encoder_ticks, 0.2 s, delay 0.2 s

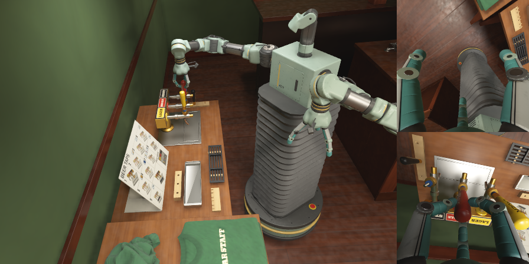R joints 83 71 -66 92 -144 137 108, 450 -492 330, 0 -1 -100, 76 65 0, 24, tips 0 -21 145, 18 10 146, -16 10 146. L joints 128 71 -95 121 -117 141 -33, 334 358 450, 0 0 -100, 84 -54 0, 142, tips 0 82 147, 71 -41 147, -71 -41 147. Torso joints 427. Base. Camera 1059 855 1204, -34 -68 -65, -86 51 -8
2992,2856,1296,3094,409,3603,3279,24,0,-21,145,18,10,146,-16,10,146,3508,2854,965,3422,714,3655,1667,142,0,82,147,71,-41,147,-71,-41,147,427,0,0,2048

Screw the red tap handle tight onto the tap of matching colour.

2980,2855,1309,3093,403,3607,3757,9,0,-9,140,2,2,138,-2,2,139,3507,2853,965,3422,714,3655,1668,142,0,82,147,71,-41,147,-71,-41,147,427,0,0,2048
